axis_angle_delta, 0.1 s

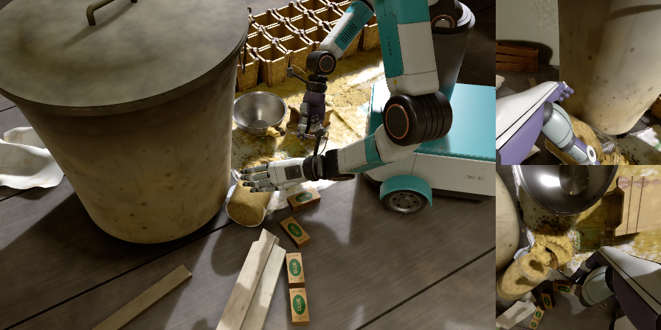R 316 57 134, 3 96 -27, 7 -27 -96, 0, tips 16 41 121, 24 53 121, 6 55 122, -8 29 64, -17 31 56. L 385 258 187, 57 -54 -62, -76 -63 -15, 93, tips 15 27 113, 21 -119 109, 4 -122 112, -13 -122 109, -29 -117 86. Camera 181 1194 1204, 18 -66 -72, -98 -22 -4

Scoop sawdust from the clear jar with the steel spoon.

right position: -0.3 -2.6 1.8; rotation: 0.93 -0.30 -0.21 2.3; thumb: 0.2 1.2 -0.5; index: -0.2 -0.7 -0.2; middle: 0.0 -0.4 -0.2; ring: 0.0 0.0 -0.1; little: 0.0 0.0 0.1
left position: 0.1 -0.7 -0.7; rotation: 0.98 -0.09 -0.17 8.9; thumb: 0.0 -0.3 0.2; index: 0.0 0.1 0.0; middle: -0.1 0.0 0.0; ring: 0.0 0.3 0.2; little: 0.0 0.2 0.2
